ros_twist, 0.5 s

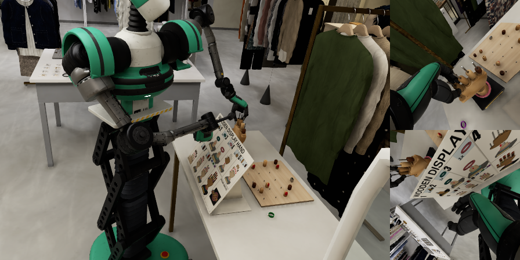R 99 291 260, -88 46 -12, 23 18 -96, 28, tips 15 25 124, 21 69 125, 4 68 125, -12 69 122, -28 71 109. L 100 594 204, 3 3 -100, -71 -70 -4, 11, tips 15 -33 124, 23 -59 125, 7 -58 125, -10 -42 56, -22 -41 51. Base. Camera 909 -697 937, -57 67 -48, 72 69 10

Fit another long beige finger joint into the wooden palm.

right_twist: {linear: {x: 0.000, y: 0.000, z: 0.000}, angular: {x: 0.00, y: 0.00, z: 0.00}}
right_gripper: {position: 0.028}
right_thumb: {thumb_x: 0.000, thumb_y: 0.000, thumb_z: 0.000}
right_index: {index_x: 0.000, index_y: 0.000, index_z: 0.000}
right_middle: {middle_x: 0.000, middle_y: 0.000, middle_z: 0.000}
right_ring: {ring_x: 0.000, ring_y: 0.000, ring_z: 0.000}
right_little: {little_x: 0.000, little_y: 0.000, little_z: 0.000}
left_twist: {linear: {x: 0.000, y: -0.001, z: 0.001}, angular: {x: 0.00, y: 0.00, z: 0.00}}
left_gripper: {position: 0.016}
left_thumb: {thumb_x: -0.003, thumb_y: 0.026, thumb_z: 0.007}
left_index: {index_x: 0.002, index_y: -0.016, index_z: 0.003}
left_middle: {middle_x: 0.001, middle_y: -0.015, middle_z: 0.004}
left_ring: {ring_x: 0.000, ring_y: 0.000, ring_z: 0.000}
left_little: {little_x: 0.000, little_y: 0.000, little_z: 0.000}
cmd_vel: {linear: {x: 0.000, y: 0.000}, angular: {z: 0.000}}
